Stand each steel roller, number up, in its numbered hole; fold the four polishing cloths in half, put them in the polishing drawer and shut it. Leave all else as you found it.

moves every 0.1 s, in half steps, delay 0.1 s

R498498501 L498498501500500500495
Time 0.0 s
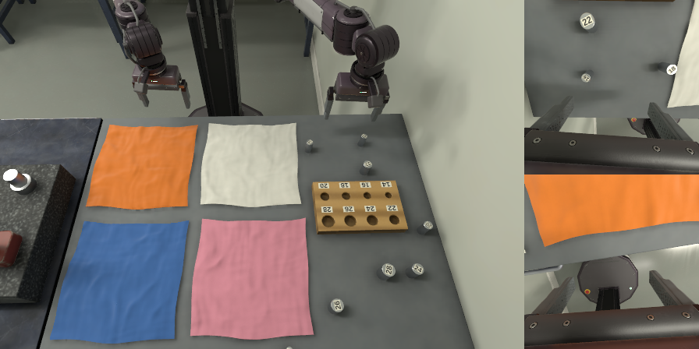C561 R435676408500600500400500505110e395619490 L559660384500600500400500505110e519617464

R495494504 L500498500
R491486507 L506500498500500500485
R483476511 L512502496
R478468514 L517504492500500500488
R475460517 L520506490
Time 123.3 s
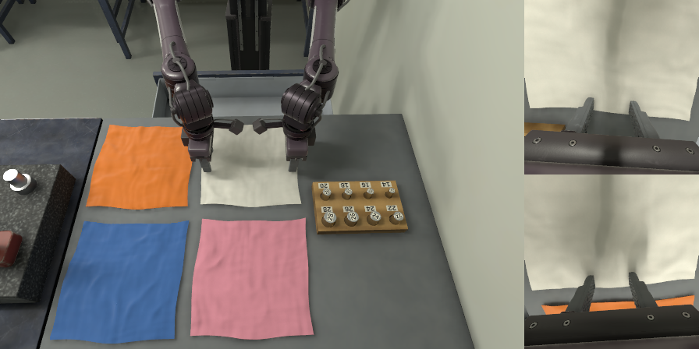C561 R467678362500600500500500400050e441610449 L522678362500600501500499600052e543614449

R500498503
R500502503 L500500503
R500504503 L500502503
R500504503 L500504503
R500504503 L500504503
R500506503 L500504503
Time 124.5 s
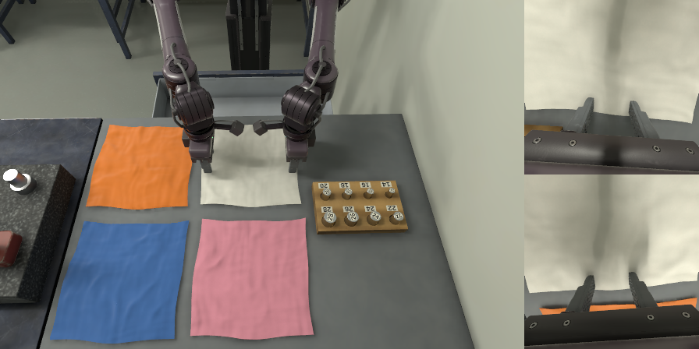C561 R467680362500600500500500400050e441610448 L522680363500600500500500600051e543614449

hold
R500502503
hold
L500502503
R498504504500500500496 L500502503500500500496
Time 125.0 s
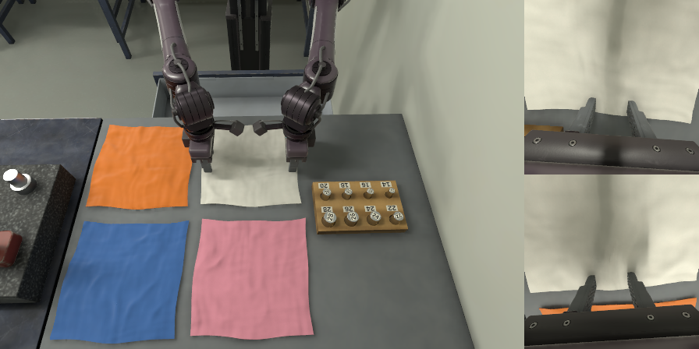C561 R467680362500600500500500400046e441610448 L522680362500600500500500600046e543614448

hold
R498504504500500500495 L500502503500500500496
L500504503
L500504503500500500497
hold
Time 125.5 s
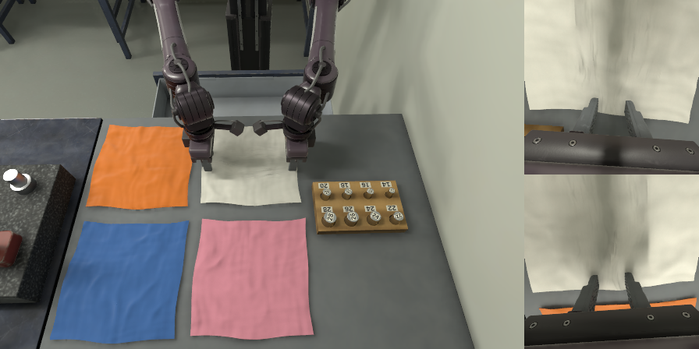C561 R467680362500600500500500400038e441610448 L522680362500600500500500600039e544614449

R497502502500500500496 L500504503500500500497
hold
R500504503500500500496 L500504503500500500496
hold
R500504503500500500495 L500504503500500500495
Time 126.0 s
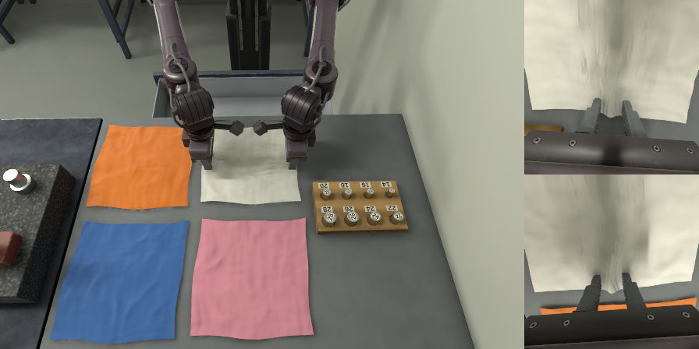C561 R467680362500600500500500400031e441610448 L522680362500600500500500600030e544614449

hold
R500504503500500500496 L500506503500500500496
hold
R497502502500500500495 L500504503500500500495
hold
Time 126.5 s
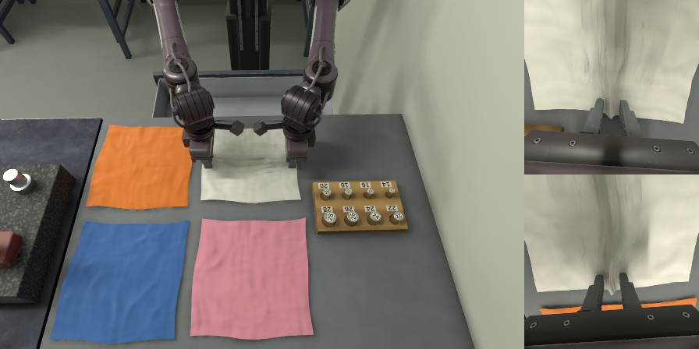C561 R467680362500600500500500400023e441610448 L522680362500600500500500600023e544614449

R498504501500500500496 L500504503500500500495
hold
R498504504500500500493 L500504503500500500493
R498504504500500500493 L500504503500500500493
R500502503500500500495
